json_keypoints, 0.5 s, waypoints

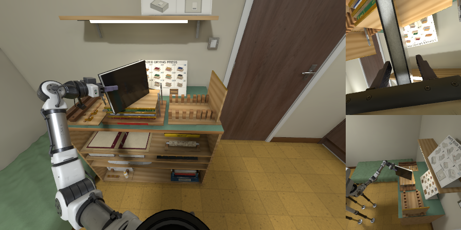R 815 310 285, 82 -50 -29, 52 85 1, 56. Base. Head 0 39. Camera 255 0 552, 78 0 -63, 0 -100 0
{"arm": {"points": [716.4, 369.1, 319.4, 794.9, 277.2, 284.3, 834.3, 342.1, 284.7]}, "base": [0.0, 0.0, 0.000], "head": [0.000, 0.680]}

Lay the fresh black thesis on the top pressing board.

{"arm": {"points": [767.5, 340.3, 425.3, 817.6, 272.0, 334.4, 851.6, 327.3, 334.7]}, "base": [0.2, 0.1, 0.000]}
